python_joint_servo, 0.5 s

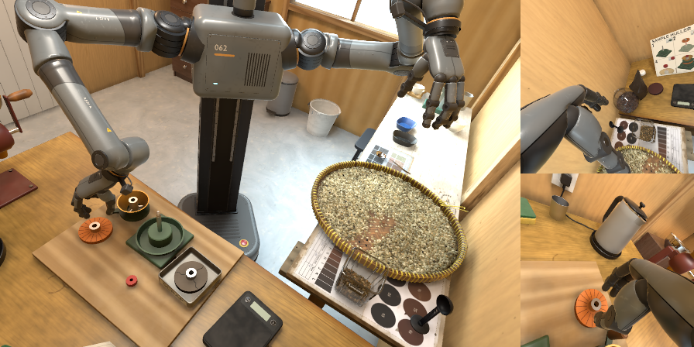R joints 75 88 -104 113 -120 80 -41, 412 -404 851, 1 1 -100, 1 -100 -1, 38, tips 17 20 123, 26 74 124, 6 74 124, -13 40 67. L joints 54 86 -12 117 86 -96 43, 523 305 1282, 0 0 -100, -100 0 0, 96, tips 17 13 122, 29 -106 123, 6 -107 125, -18 -107 121. Torso joints 669. Base. Camera 1018 -179 1557, -71 25 -66, 19 97 16
right.servo_j([1.305, 1.542, -1.810, 1.967, -2.101, 1.403, -0.709])
right.gripper.move(0.038)
right.move_thumb(0.017, 0.020, 0.123)
right.move_index(0.026, 0.074, 0.124)
right.move_middle(0.006, 0.074, 0.124)
right.move_ring(-0.013, 0.040, 0.067)
left.servo_j([0.950, 1.499, -0.209, 2.046, 1.497, -1.684, 0.753])
left.gripper.move(0.096)
left.move_thumb(0.017, 0.013, 0.122)
left.move_index(0.029, -0.106, 0.123)
left.move_middle(0.006, -0.107, 0.125)
left.move_ring(-0.018, -0.107, 0.121)
torso.move(0.669)
base.move(0.000, 0.000, 0.000)

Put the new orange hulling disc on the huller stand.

right.servo_j([1.218, 1.505, -1.841, 1.910, -2.169, 1.316, -0.666])
right.move_thumb(0.017, 0.020, 0.124)
left.servo_j([0.950, 1.501, -0.208, 2.048, 1.497, -1.684, 0.754])
